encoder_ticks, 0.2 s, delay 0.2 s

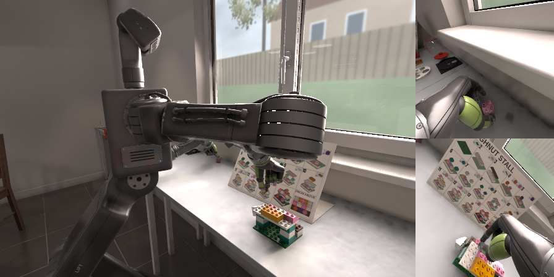R joints 95 62 -114 133 44 -54 66, 404 -176 893, 0 0 -100, 93 38 0, 0, tips 16 39 122, 17 53 123, 7 44 67, -10 42 60, -22 40 54. L joints 11 27 8 93 -5 -72 87, 522 495 802, 50 -7 -87, -13 -99 0, 30, tips 15 -16 124, 15 -78 126, 6 -44 74, -10 -40 66, -21 -39 60. Torso joints 408. Base. Camera -19 -738 1234, 35 91 -22, 93 -37 -3
3134,2749,747,3556,2546,1437,2795,0,16,39,122,17,53,123,7,44,67,-10,42,60,-22,40,54,2178,2357,2139,3101,1989,1225,3033,30,15,-16,124,15,-78,126,6,-44,74,-10,-40,66,-21,-39,60,408,0,0,2048

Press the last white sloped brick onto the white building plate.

3126,2740,729,3559,2498,1405,2881,0,15,40,124,17,53,125,6,43,74,-10,41,66,-21,39,59,2178,2357,2139,3103,1989,1223,3032,30,15,-16,124,15,-78,126,6,-44,73,-10,-40,65,-21,-39,60,407,0,0,2048
